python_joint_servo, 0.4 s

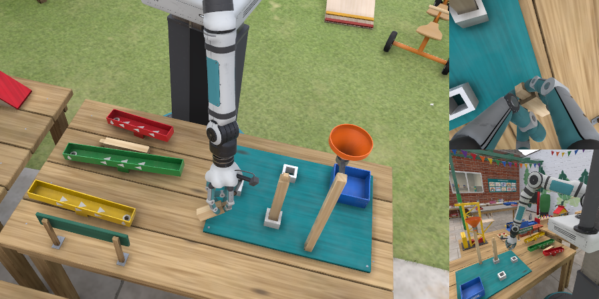R joints -41 65 94 154 0 -55, 515 394 91, 26 22 -94, 53 -85 -5, 43, tips 0 28 100, 13 -4 147, 20 22 151, -20 22 151, -13 -4 147. Torso joints 815. Base. Camera 1148 638 1193, -58 -24 -78, -45 89 6
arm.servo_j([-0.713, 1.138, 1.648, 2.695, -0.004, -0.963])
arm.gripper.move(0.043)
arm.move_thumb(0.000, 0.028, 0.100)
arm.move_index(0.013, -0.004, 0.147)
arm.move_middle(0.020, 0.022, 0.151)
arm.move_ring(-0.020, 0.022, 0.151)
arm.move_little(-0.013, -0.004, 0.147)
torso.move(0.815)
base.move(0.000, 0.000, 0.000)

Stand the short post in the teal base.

arm.servo_j([-0.713, 1.121, 1.694, 2.252, 0.066, -0.508])
arm.gripper.move(0.028)
arm.move_index(0.000, -0.002, 0.140)
arm.move_middle(0.012, 0.020, 0.149)
arm.move_ring(-0.012, 0.020, 0.149)
arm.move_little(0.000, -0.002, 0.140)
